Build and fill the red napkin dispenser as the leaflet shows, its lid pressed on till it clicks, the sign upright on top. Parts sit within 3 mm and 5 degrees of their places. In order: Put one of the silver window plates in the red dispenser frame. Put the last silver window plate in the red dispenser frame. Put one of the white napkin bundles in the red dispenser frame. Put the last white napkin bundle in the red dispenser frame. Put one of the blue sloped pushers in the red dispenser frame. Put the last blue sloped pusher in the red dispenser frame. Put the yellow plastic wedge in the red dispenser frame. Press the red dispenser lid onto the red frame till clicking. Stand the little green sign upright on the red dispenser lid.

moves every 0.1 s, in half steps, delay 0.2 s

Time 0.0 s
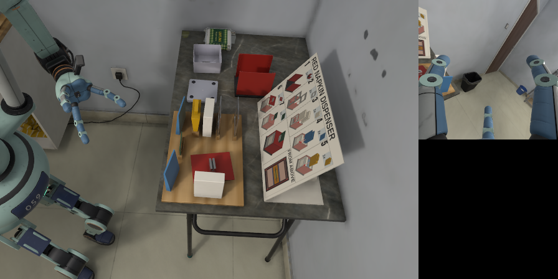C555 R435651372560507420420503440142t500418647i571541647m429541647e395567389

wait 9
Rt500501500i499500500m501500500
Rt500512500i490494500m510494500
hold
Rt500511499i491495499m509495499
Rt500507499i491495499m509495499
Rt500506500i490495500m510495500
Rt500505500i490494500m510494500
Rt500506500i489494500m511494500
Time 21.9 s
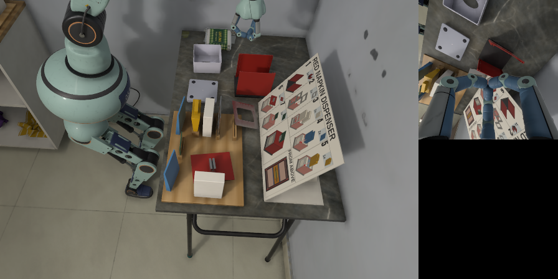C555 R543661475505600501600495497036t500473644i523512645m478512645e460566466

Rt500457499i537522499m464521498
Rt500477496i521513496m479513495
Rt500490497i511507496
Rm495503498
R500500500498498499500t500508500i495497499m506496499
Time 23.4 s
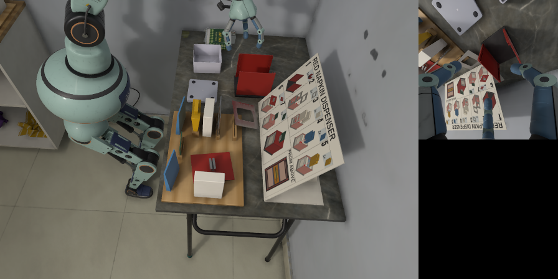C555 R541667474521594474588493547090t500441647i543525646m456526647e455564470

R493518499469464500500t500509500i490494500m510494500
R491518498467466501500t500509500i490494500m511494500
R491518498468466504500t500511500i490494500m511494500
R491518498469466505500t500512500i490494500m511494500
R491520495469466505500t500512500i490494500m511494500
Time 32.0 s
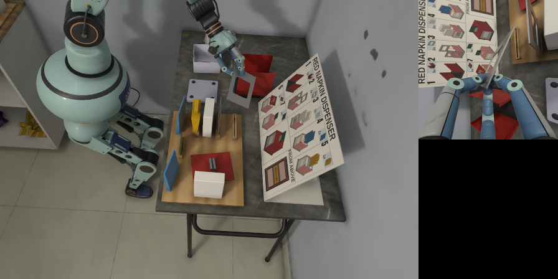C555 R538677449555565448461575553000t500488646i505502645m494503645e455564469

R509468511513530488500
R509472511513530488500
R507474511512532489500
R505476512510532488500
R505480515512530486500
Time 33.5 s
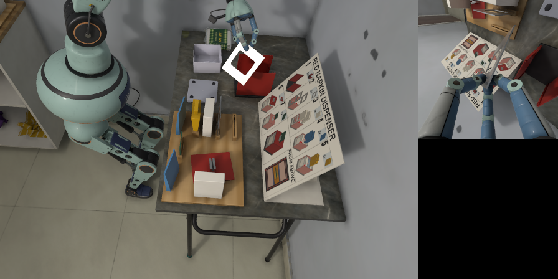C555 R542660461529568432549551571000t500488646i505502645m494503645e459567476

R503496521503530481500
R503496521503530481500
R503496521503530481500
R503498521501530483500
R504498520500528482500
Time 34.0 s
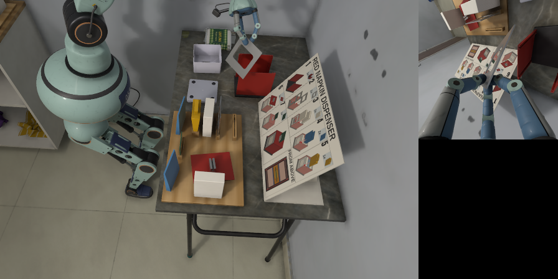C555 R542658467520566427575538554000t500488646i505502645m494503645e464571480

R503498521500528479500
R503496521500530479500
R503498521498530480500
R503498521497528479500
R503498521495528478500
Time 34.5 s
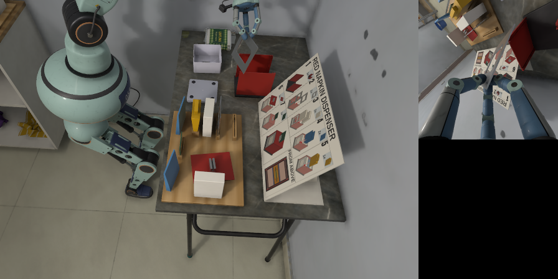C555 R543657472510563423593522530000t500488646i505502645m494503645e470576485

R502498523497526479500
R503498521496526480500
R502498520494526479500
R501498517494522482500
R501498514496518486500
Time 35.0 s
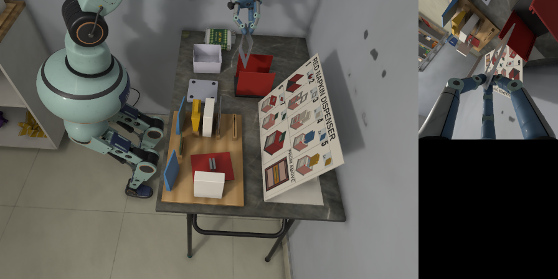C555 R543657478502559419600503505000t500488646i505502645m494503645e474583490

R502500510496512489500
R502500507497508492500
R500500503498504496500
hold
hold
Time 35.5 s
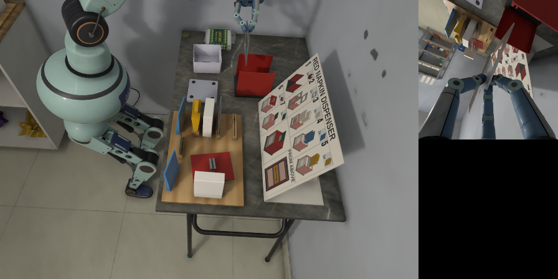C555 R543656481498556417599492492000t500488646i505502645m494503645e477586492

hold
hold
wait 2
R504508495500502503500i489495494m510494494
R508518491500502506500t500508496i490495494m510495494
R510524488500502506500i491496495m509495495
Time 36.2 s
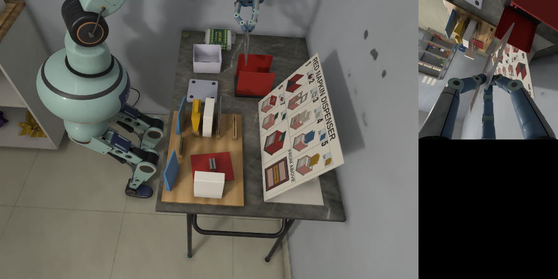C555 R544657481497556417599492491000t500488646i505502645m494503645e477586492

R510524488500502506500t500507497
R506522490500502506500
R502518494i492496495m508496495
R500512500503500500500
R500506500508500499500
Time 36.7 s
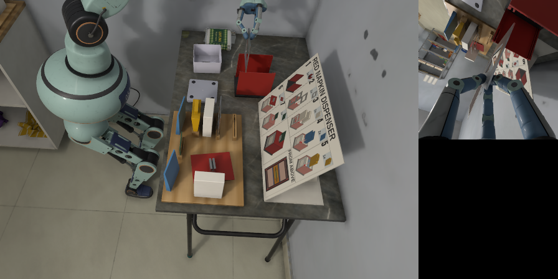C555 R546663478493556418599497489001t500488646i505502645m494503645e481591492

R500500497517500499500
R500498497524500499500
R500496497530500499500
R500496497533500499500
R498496496533500499500
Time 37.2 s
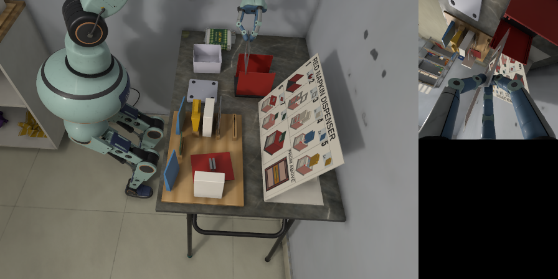C555 R546664478493570428599498489001t500488646i505502645m494503645e478586488

R500498494533500499500
R500498494533500499500
R498498496531500500500
R498498496531500500500
R501498496533500499500
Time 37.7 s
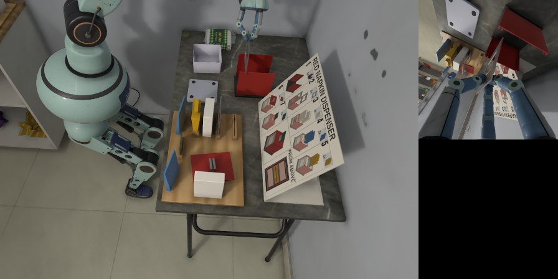C555 R545664478494588452599501489001t500488646i505502645m494503645e473578480

R501498496533500499500t500506497
R500500494533500499500
R500500494533500499500
R500500494531500500500
R500500494531500500500
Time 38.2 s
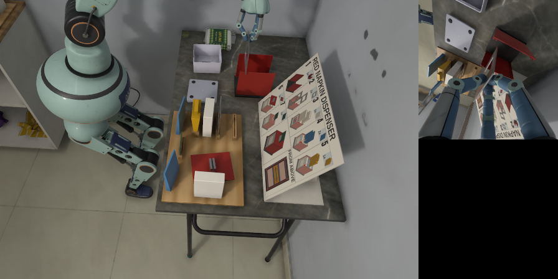C555 R545664478495598480599503490000t500488646i505502645m494503645e469573472

R500502494533500499500
R498502496533500499500
R498500496531500500500
R501500496531500500500
R500502494533500499500
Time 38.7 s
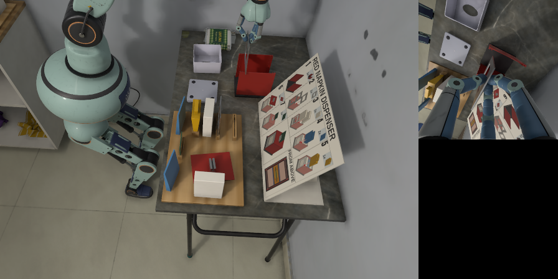C555 R545664477495599510599505491001t500488646i505502645m494503645e467571465

R500504494530500499500
R498502496527500499500
R500496497518500500500
R500490500511500499500
R496488507
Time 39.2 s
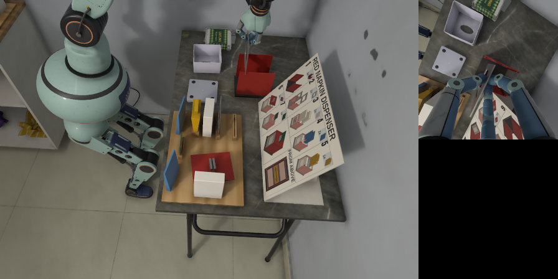C555 R545663477496594534600507493001t500488646i506502645m494503645e467571460

R491490513502500501500
R490492518
R491494516
R495496509
hold
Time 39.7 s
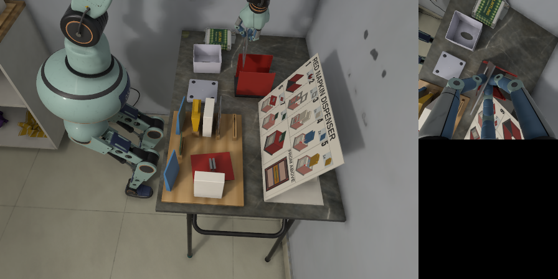C555 R544661480496593537600507493001t500488646i505502645m494504645e465570461

hold
hold
hold
hold
hold
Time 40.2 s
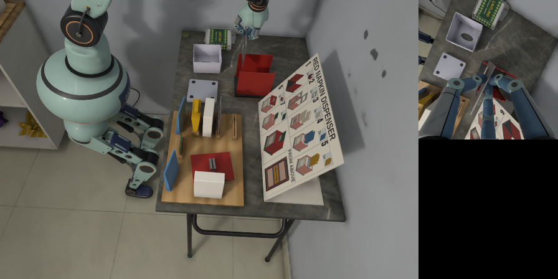C555 R543661481496593537599507493001t500488646i505502645m494504645e465570461

R498500499493498502500
R498500499486498504500
R499498502486498504500
R500498500487498502500
hold
hold
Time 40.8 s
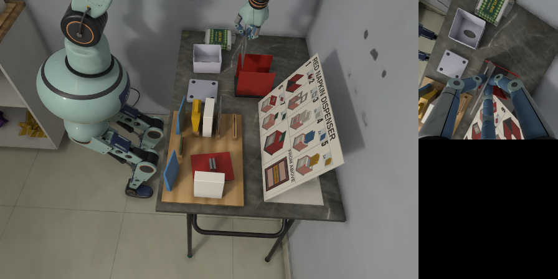C555 R543661480493596529599509494001t500488646i505502645m494504645e466570463

hold
hold
hold
hold
hold
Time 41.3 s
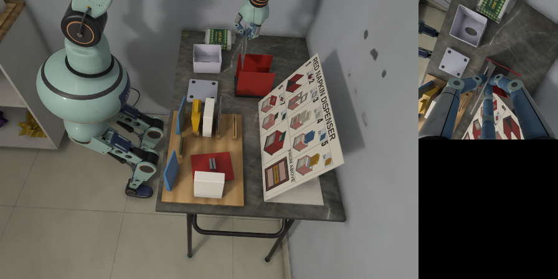C555 R543661480493596527599509494001t500488646i505502645m494504645e466570463

hold
R500504500
R499506502
R499504502
R500502500
R500502500
R500504500
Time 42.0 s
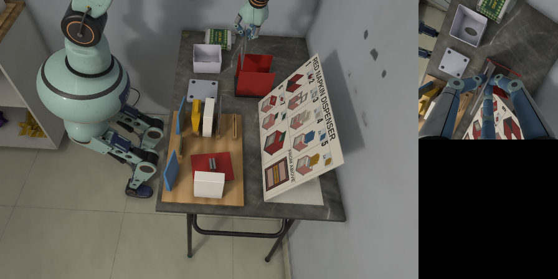C555 R543662480493596527599509494001t500488646i505502645m494504645e466570463

hold
R500502500
R500502500
R500502500
R500502500
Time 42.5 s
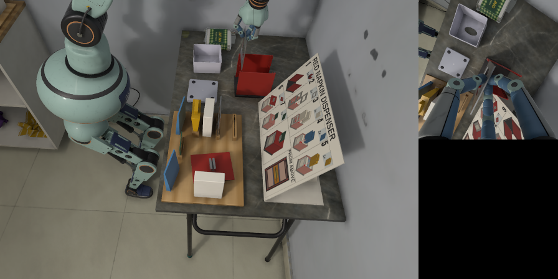C555 R543663480493596527599509494001t500488646i505502645m494504645e466570463

R500504500
hold
R500502500
R500502500
hold
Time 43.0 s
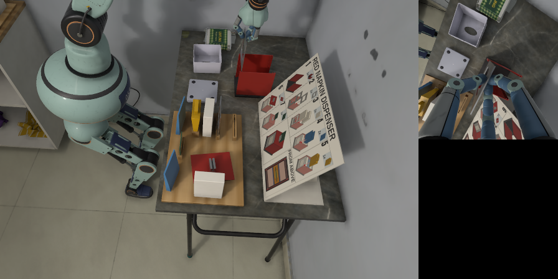C555 R543663480493596527599509494001t500488646i505502645m494504645e466571463

hold
R500514500
R500528500
R500544500499500502500
R502556501
